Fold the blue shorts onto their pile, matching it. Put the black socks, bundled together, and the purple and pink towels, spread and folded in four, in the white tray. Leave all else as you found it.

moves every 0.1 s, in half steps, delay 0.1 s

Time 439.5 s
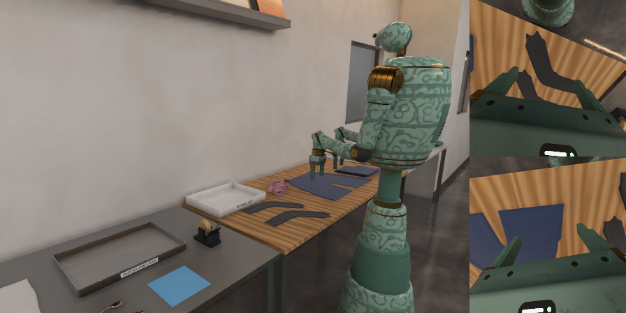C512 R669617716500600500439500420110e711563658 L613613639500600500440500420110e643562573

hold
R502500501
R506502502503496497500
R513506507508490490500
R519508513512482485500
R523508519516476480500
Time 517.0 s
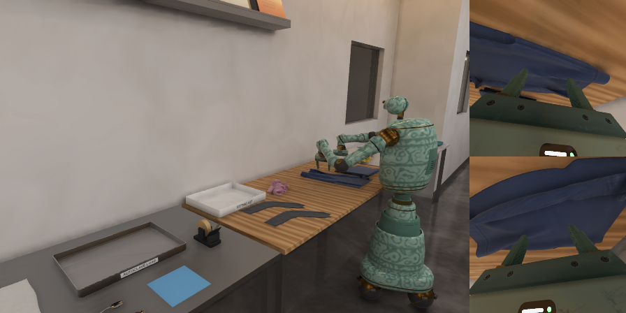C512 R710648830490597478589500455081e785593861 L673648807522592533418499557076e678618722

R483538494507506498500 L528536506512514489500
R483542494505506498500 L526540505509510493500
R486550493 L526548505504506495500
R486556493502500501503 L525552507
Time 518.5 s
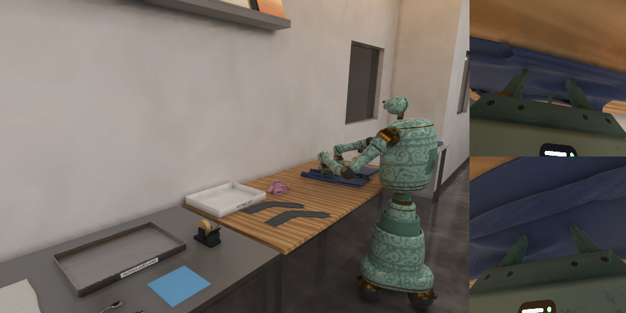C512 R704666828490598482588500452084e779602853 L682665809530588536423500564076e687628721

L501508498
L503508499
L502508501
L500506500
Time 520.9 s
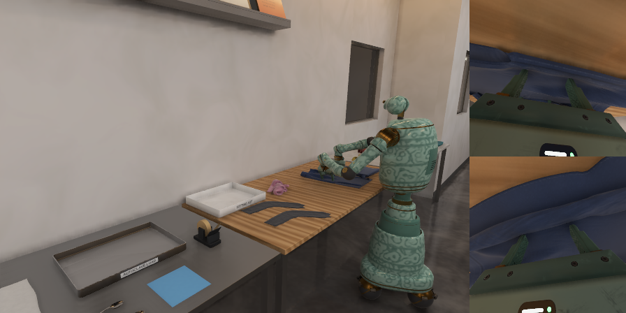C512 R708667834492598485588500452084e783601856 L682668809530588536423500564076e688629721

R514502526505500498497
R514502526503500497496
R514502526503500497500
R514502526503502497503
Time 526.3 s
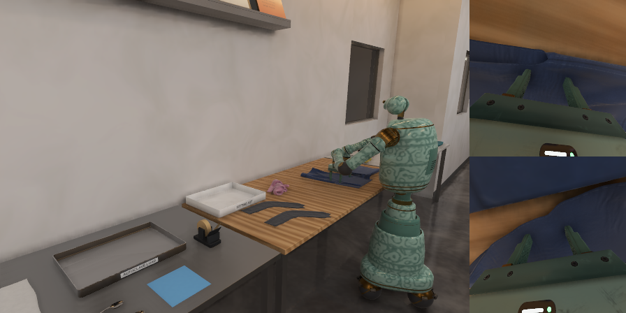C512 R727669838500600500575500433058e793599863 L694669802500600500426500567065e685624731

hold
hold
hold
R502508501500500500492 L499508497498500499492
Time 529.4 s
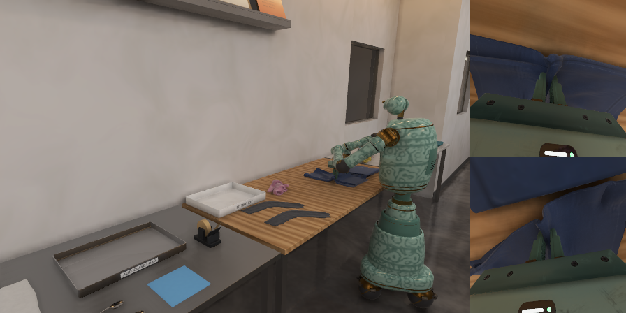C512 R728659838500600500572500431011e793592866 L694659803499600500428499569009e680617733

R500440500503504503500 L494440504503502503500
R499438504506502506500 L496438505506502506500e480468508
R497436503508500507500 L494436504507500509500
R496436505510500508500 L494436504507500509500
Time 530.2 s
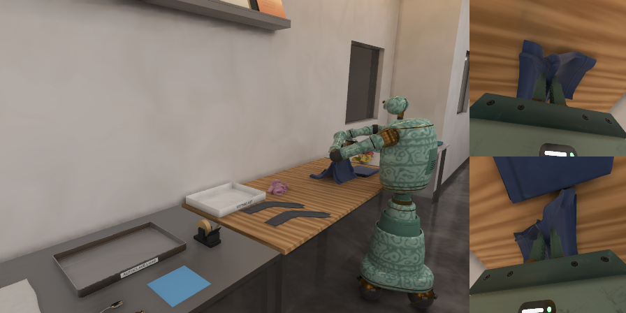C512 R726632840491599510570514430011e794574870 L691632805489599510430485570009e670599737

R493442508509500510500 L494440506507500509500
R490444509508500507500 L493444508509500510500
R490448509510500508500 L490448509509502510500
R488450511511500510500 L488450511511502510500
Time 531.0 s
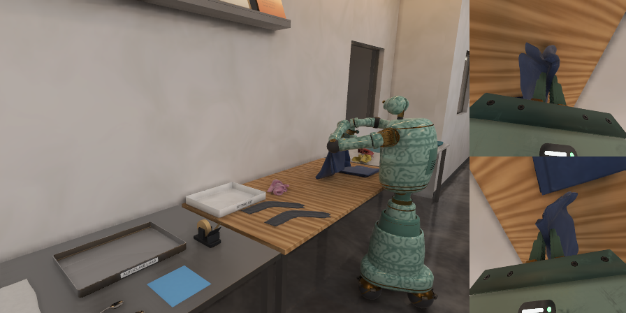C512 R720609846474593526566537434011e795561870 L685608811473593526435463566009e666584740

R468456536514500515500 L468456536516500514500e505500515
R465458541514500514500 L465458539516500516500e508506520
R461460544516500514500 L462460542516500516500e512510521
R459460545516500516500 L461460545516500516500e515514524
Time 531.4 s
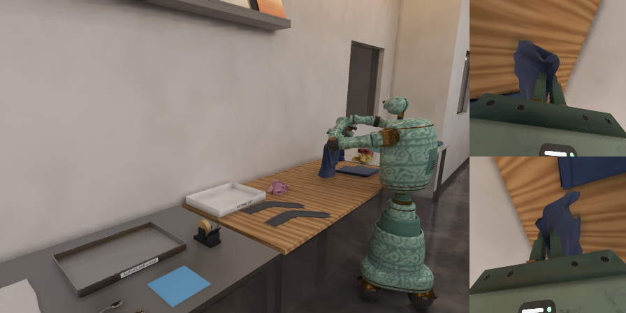C512 R712599854465586536561550439010e794560869 L678599820463586536439449561008e668585744

R460464547516500516500 L458462547516500516500
R460468547516500516500 L459466549516500516500
R465474539512500513500 L466474541512500513500
R475482527509500510500 L475482527509500510500
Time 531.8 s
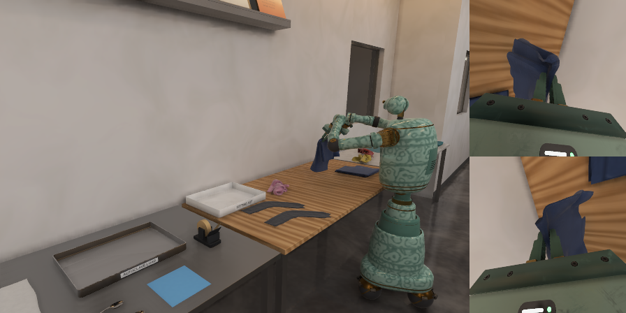C512 R703592865456578545555563445010e793561869 L669592830455577544445437555008e672587749

R490490511 L488490511506500506500
R499496502 L499494502
hold
hold
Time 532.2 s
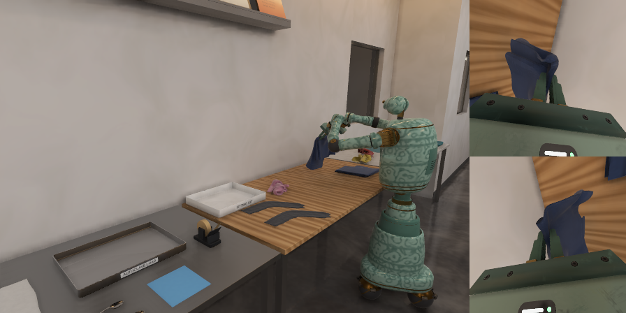C512 R701590867453575547553566447010e792562869 L666590833452574547448433553008e672588750

hold
hold
hold
hold
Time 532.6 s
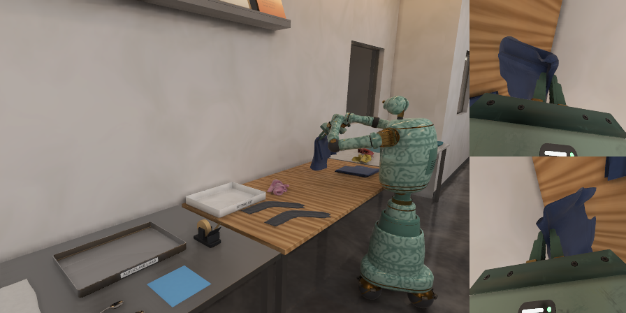C512 R701590867453575547553566447010e792562869 L666590833452574546448433553008e672588750

hold
hold
hold
hold
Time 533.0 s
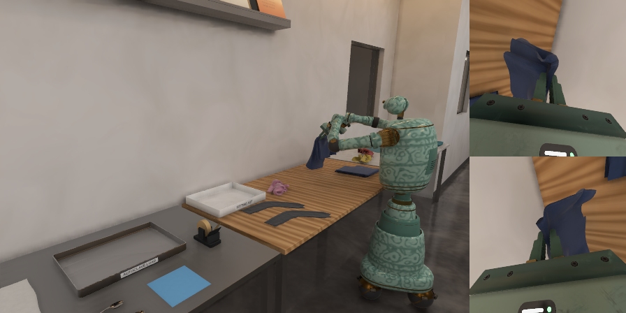C512 R701590867453575547553566447010e792562869 L666590833452574547447433553008e672588750

hold
hold
hold
hold
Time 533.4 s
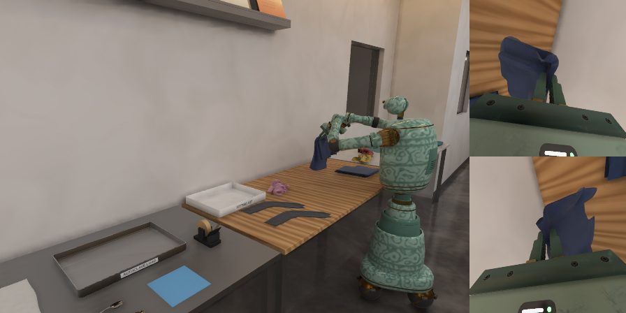C512 R701590867453575547553566447010e792562869 L666590833452574546447433553008e672588750

hold
hold
hold
hold
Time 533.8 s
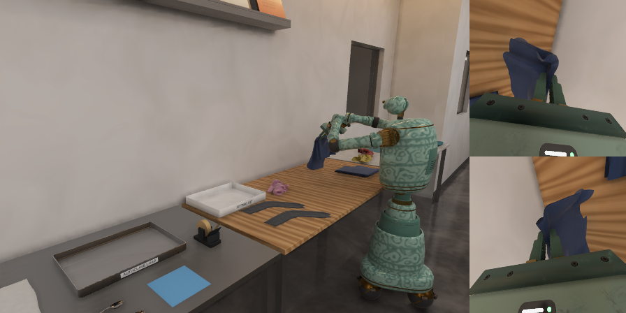C512 R701590867453575547553566447010e792562869 L666590833452574546447433553008e672588750

hold
hold
hold
hold
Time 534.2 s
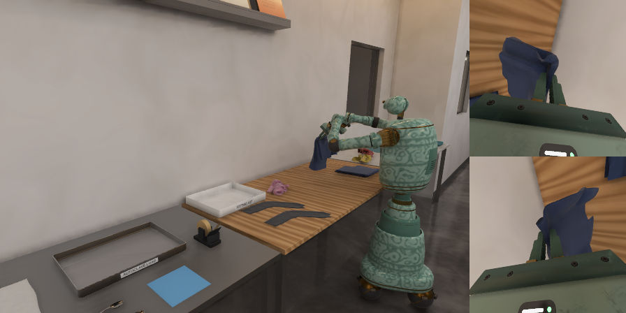C512 R701590867453575547553566447010e792562869 L666590833452574546447433553008e672588750

hold
hold
hold
hold
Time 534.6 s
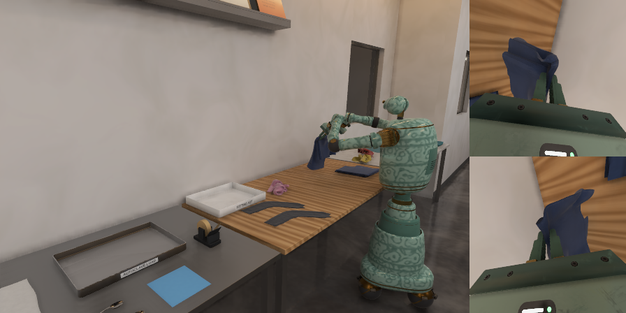C512 R701590867453575547553566447010e792562869 L666590833452574546447433553008e672588750

hold
hold
hold
hold
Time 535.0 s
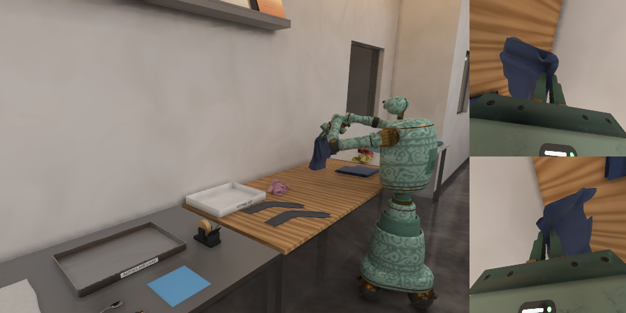C512 R701590867453575547553566447010e792562869 L666590833452574546447433553008e672588750

hold
hold
hold
hold
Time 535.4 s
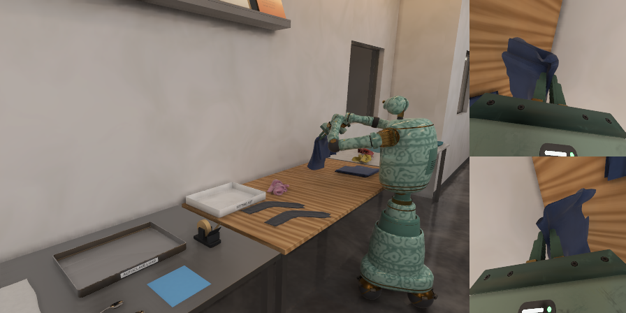C512 R701590867453575547553566447010e792562869 L666590833452574546447433553008e672588750

hold
hold
hold
hold
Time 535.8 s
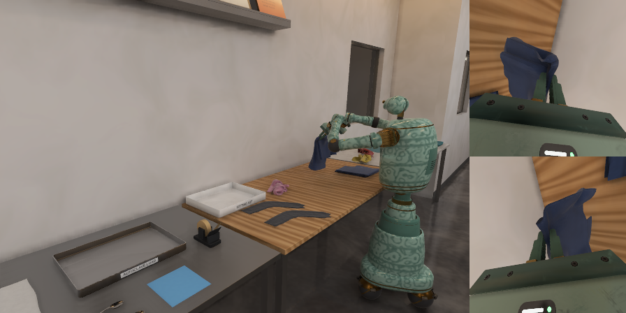C512 R701590867453575547553566447010e792562869 L666590833452574546447433553008e672588750

hold
hold
hold
hold
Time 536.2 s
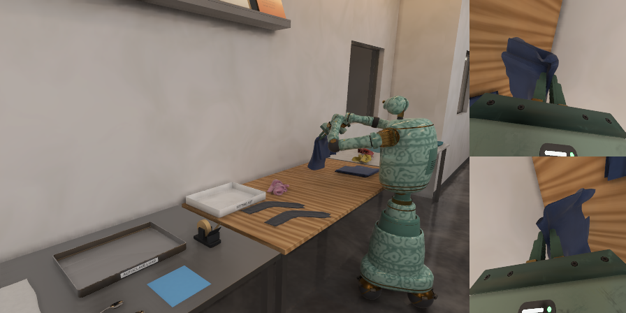C512 R701590867453575547553566447010e792562869 L666590833452574546447433553008e672588750

hold
B499497500
B498490500
B496482500
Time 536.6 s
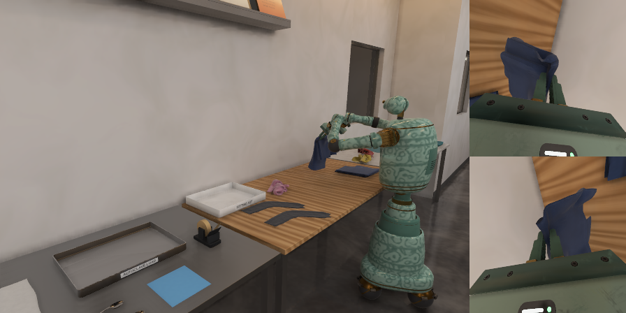C512 R702590868453575547553566447010e794562870 L667590833452574547447433553008e674588751

B494475501
B493468501
B492461501
B491457501
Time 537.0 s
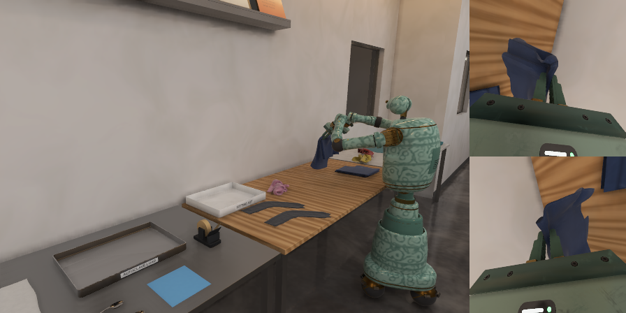C512 R712590874453575547553566447010e806562877 L677590839452574547447433553008e686588758

B490453501
B489450501
B488449501
B488448501
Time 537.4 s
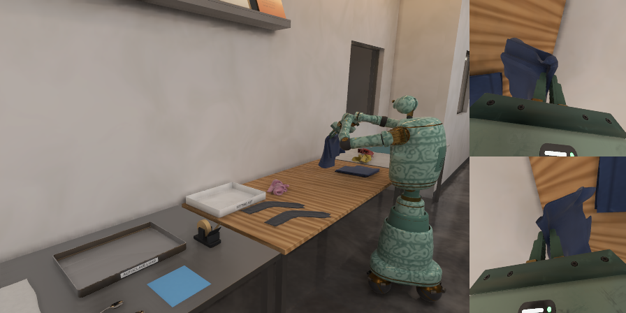C512 R730590886453575547553566447010e824562889 L696590851452574546447433552008e705588770

B489450502
B490452502
B490455501
B491461501
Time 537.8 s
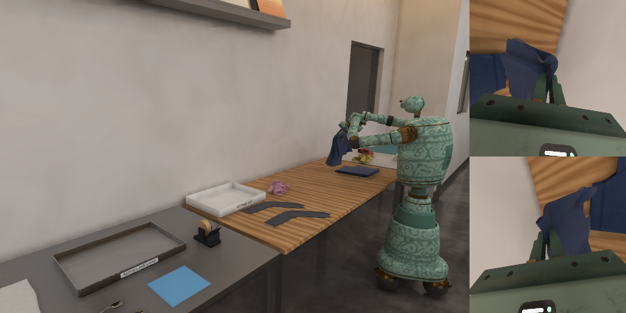C512 R749590898453575546553566447010e842562901 L715590863452574546447433552008e723588781

B493466501
B494473500
B495480500
B497488500
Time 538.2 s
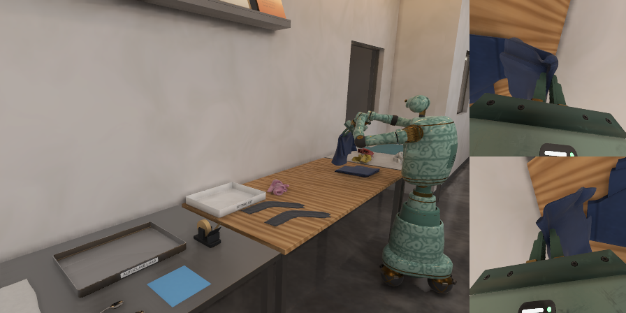C512 R761591906453575546553566447010e853562908 L727590871451574546447433552008e734588788

hold
hold
hold
hold
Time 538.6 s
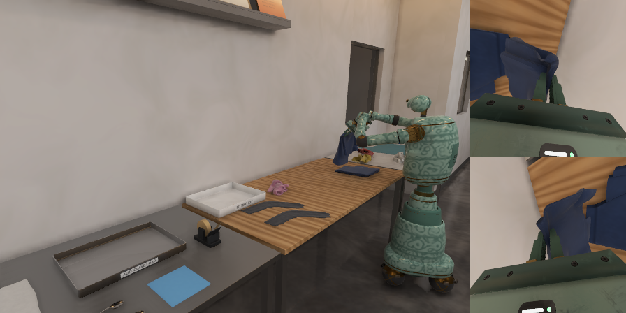C512 R762590906453575546553566448010e854562909 L728590871452574546447433552008e735588788

hold
hold
hold
hold
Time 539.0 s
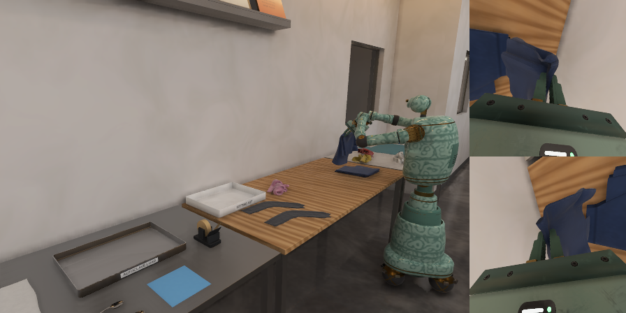C512 R763590906453575546553566447010e854562909 L728590871452574546447433552008e735588788

hold
hold
hold
R494498511 L494498511
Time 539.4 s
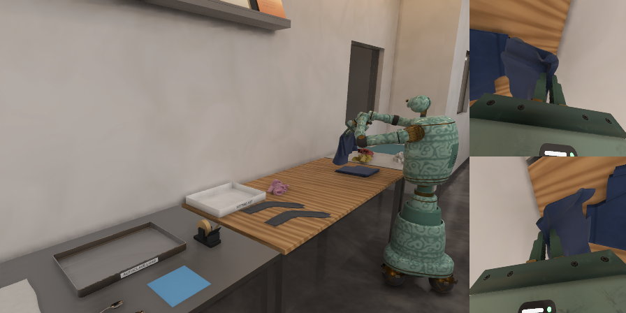C512 R763590906453575546553566447010e854562909 L728590871452574546447433552008e735588788

R486498523501500503500 L485498524501500503500
R477500534503500503500 L477500536503500503500
R473502541505500504500 L472502543505502504500
R473504539505500504500 L475504542505502504500
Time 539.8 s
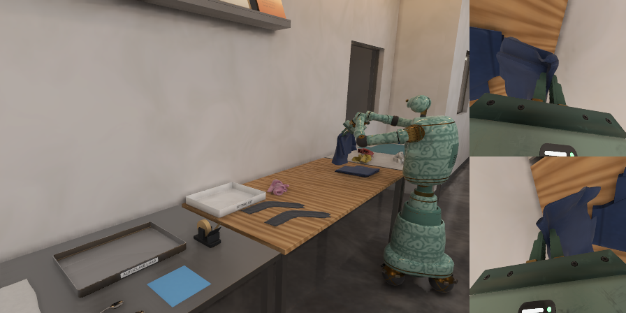C512 R758591914452573548553568449010e852564908 L723591879451574547448432552008e737588792

R477506534505500504500 L478504537507500505500
R484506528504502506500 L483506530507502505500
R488506521 L486508521505502504500
R493510513505500504500 L493510513505502504500
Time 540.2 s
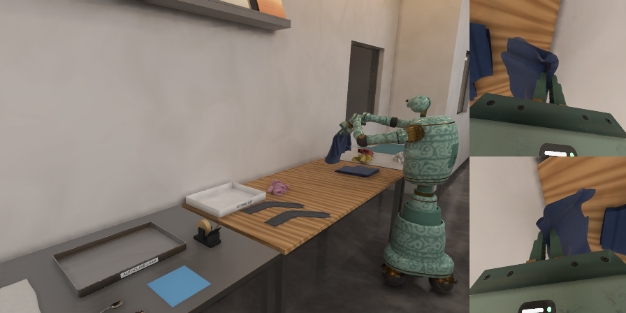C512 R754593920450571550550570450010e850567907 L719593886450571550450429550008e739588795

R497514503505500504500 L498514506505500504500
R503520499504500506500 L503522499505500504500
R506528494504500506500 L508530494505500504500
R510536491505500504500 L510536491504500506500
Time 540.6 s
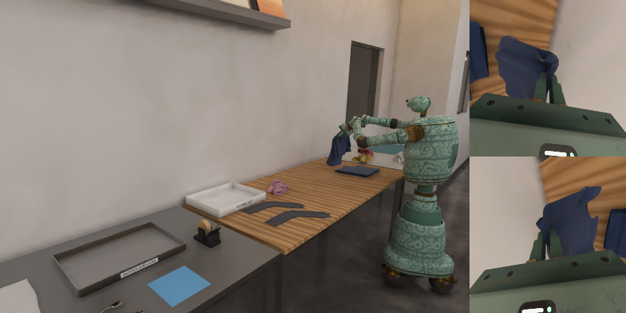C512 R754598921448567552548574452010e852571908 L719598886448568552452426548008e739592793

R510540489503500503500 L510538489504500506500
R512540489502500505500 L511538487505500504500
R513534488505500504500 L513534488505500504500
R514530486503500503500 L514532486503500503500
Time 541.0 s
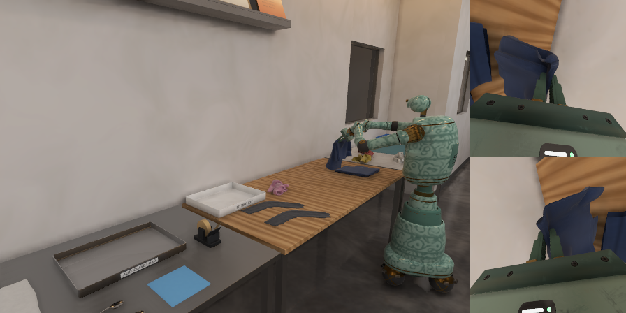C512 R756607918446564554546577455010e855576909 L721607884446564554455423545008e739599788

R516530484503500503500 L516530484503500503500
R519528483503500503500 L517528481503500503500
R519526481503500503500 L519526481503500503500
R520526479 L520526479503500503500
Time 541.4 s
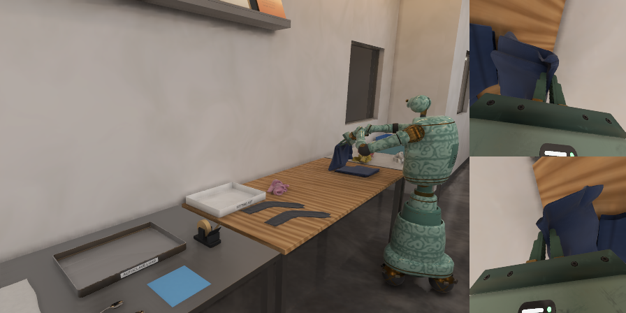C512 R759613915444562556544579456010e858581910 L725614880444562556456421544008e739604784

R523528478501500503500 L521526478
R521524478503500503500 L521524478503500503500
R521524478 L522526480503500503500
R520524479504500501500 L522526480
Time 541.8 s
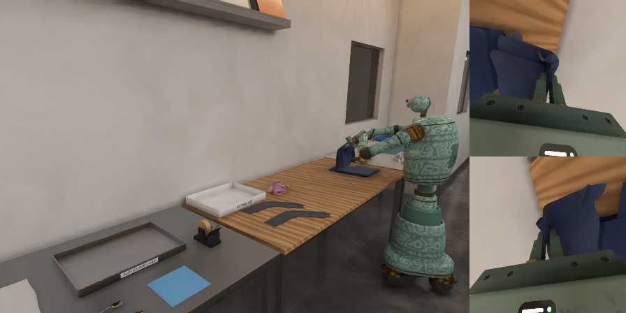C512 R764620910443560556542580458010e860585910 L730620876443559557458420542008e740609779

R522526480e510512501 L520524479501500503500
R522526480501500503500 L521524478
R520526479 L523524478502500501500
R521526478 L522526480502500501500
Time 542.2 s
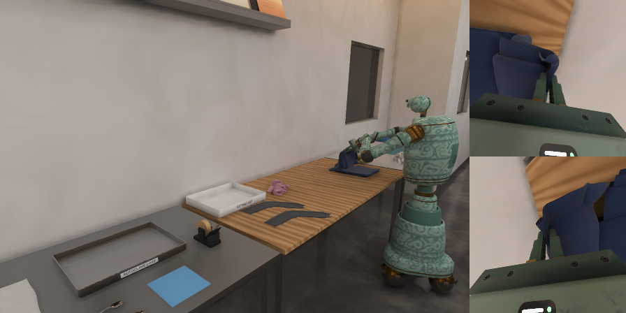C512 R769626906442558557542581459010e863589910 L734626871443558557459419541008e741614775

R522524480502500501500 L520526479
R522524480 L521524478501500503500
R523524478501500503500 L523524478
R523524478 L523524478502500501500
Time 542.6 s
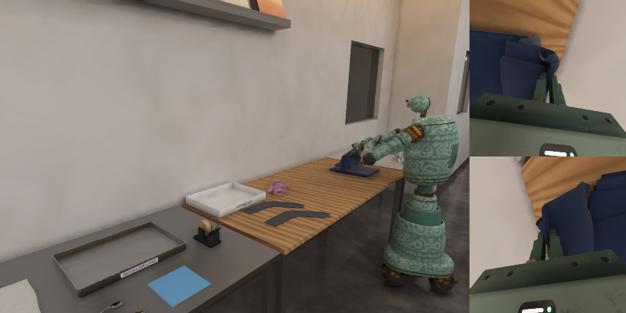C512 R773632901442557558541582460010e865593909 L739632866442557558460418541008e743618770

R523524478 L521524478
R521524478 L521524478502500501500
R521522478502500501500 L523522478
R523524476e504516495 L523522478501500503500e506510483
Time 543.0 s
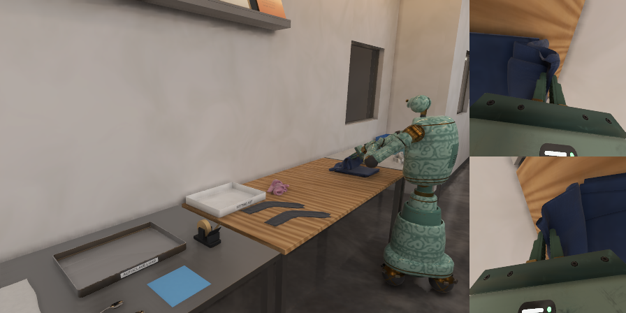C512 R778637896442557558540582460010e867598908 L744637862442557559460418540008e745621766

R523524476 L523522478
R523524478 L523524476
R523522478 L523524478
R523524476 L523524478
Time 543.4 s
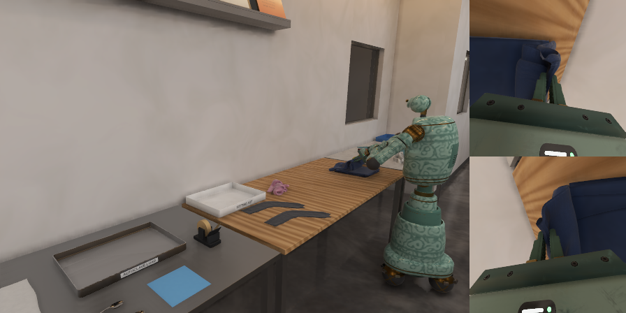C512 R783643891442557558540582460010e868602907 L749643857442556559461417540008e747624762

R523522478 L523522476
R523522476 L523522476
R523522476 L523522476
R523522476e505518491 L523522476
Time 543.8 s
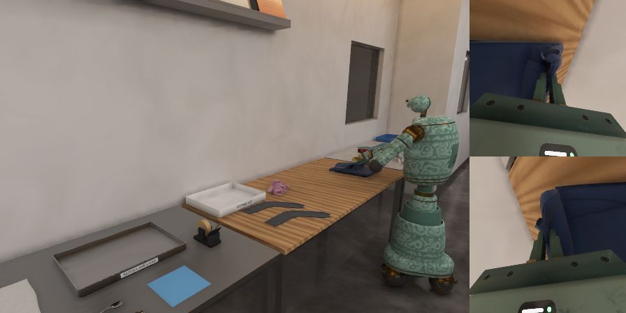C512 R788648886442557558540582460010e871607905 L754648852442556559461417540008e749627758

R523522476e505518491 L523522476
R523520476e508520490 L523520476
R523520476e508520488 L525518477
R526518475e508520488 L526518475499500497500
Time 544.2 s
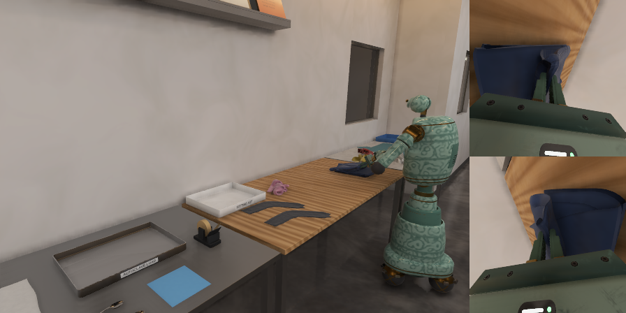C512 R793653881442557558540582460010e872611903 L759653846442556559461417540008e752630754

R526516475498500499500 L524518474
R526518473497500497500 L526516473499498497500
R526516475 L526514473e511508487
R520512479498500499500 L522512480498500499500
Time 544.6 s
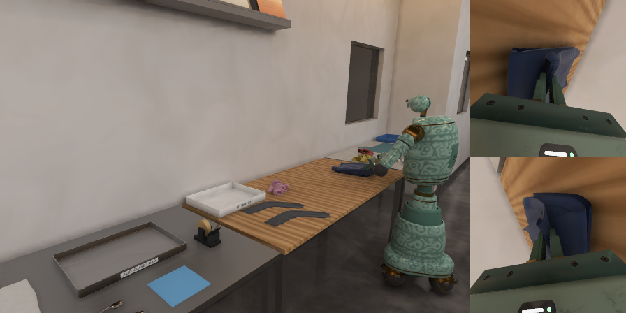C512 R799657875442558557542581459010e875616900 L765657841442558558459418540008e755632750

R514508486 L514508486
R506502494 L507504492498500499500
R503500497 L503500497
hold
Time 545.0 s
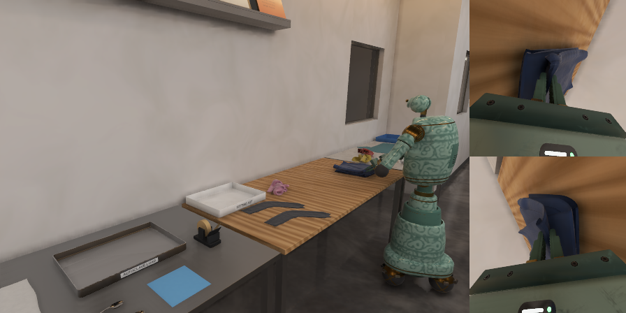C512 R801658873442558557542581459010e876617899 L766658839442559557458419541008e756633750

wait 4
R506500496 L506500496
R510502491 L510502491
R515502486500502500500 L515502486
R519502483 L517502483
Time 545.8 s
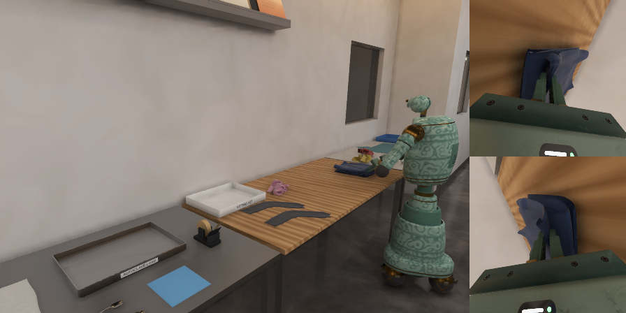C512 R802658872442559557542581459010e877619898 L768658838443559557458419541008e757634749

R518504485 L516502484501500498500
R512502491498500499500e501502498 L512502489
R506500496e497498501 L506502494
R503500499501500498500
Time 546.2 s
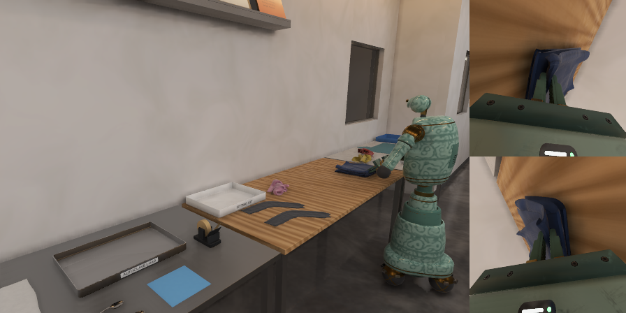C512 R805659870443559557541581458010e878620897 L771659835443559557458419541008e758634747

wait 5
R503500499
hold
hold
R500498500500500500521 L501498498500500500523
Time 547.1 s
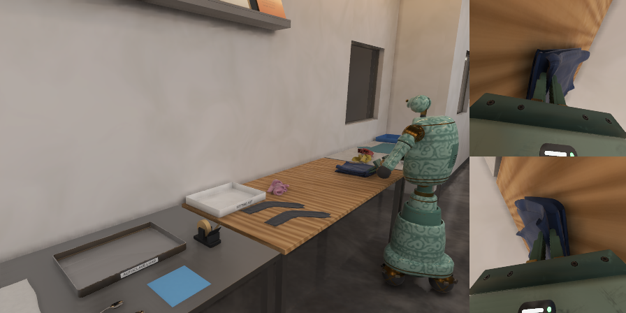C512 R805659870443559557542581458010e878620897 L771659835443559557458419541008e758634747

hold
R501498498 L503498499
L503506499
R500498500
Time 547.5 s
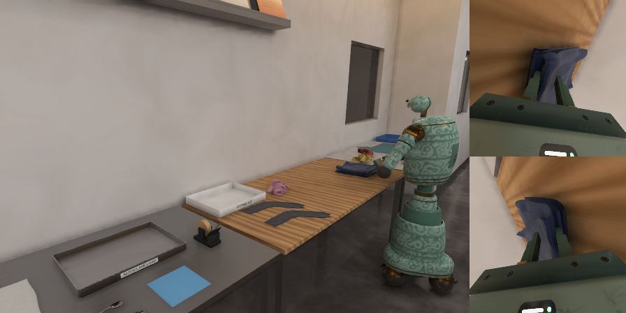C512 R805659870443559557542581458031e878620897 L771658835443558558458419541030e758634747

hold
hold
hold
Le492494504
Le481486510
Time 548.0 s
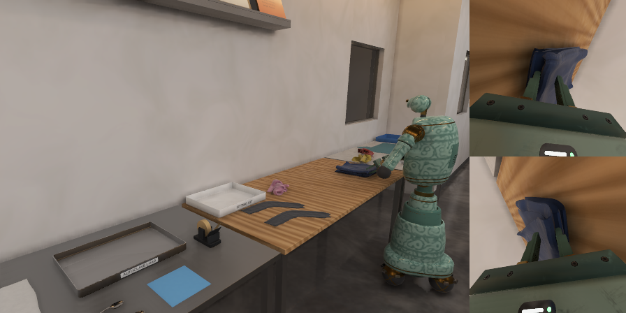C512 R805659870443559557542581458031e878620897 L771658835443558557458419541030e758634747

Le475484517
R501496498498500499503 L503502497497502497504
R504490495495500496500 L506500494492502493500
R506490494494500494500 L509498493492500493500e489492513
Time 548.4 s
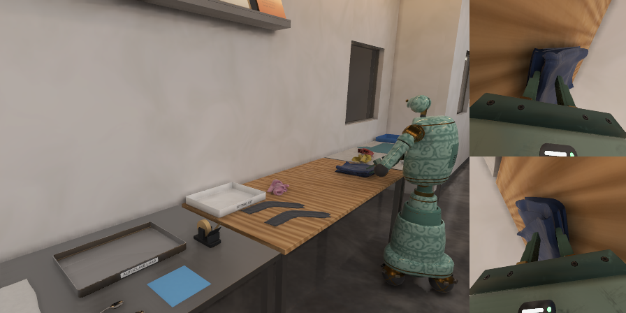C512 R806658869444561556543579457034e878620897 L771658835444561556457421543034e755632749

Le468476529
Le459462539
Le458458542
Le461456545
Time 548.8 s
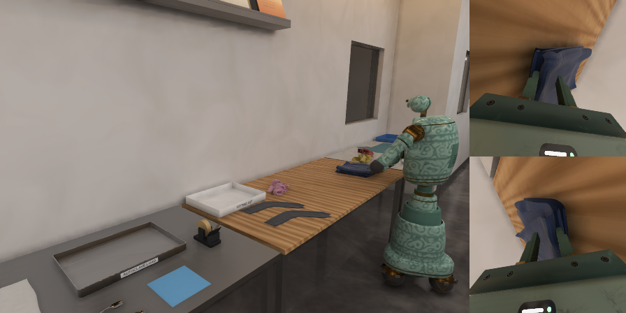C512 R806657869445563555545578456034e878620897 L772657834445562555456422544034e747625757

Le464454549
Le468452550
R503494497497500497506 L503494497493500495505e476460538
R509482493489500490500 L510486491487500489500e485476518
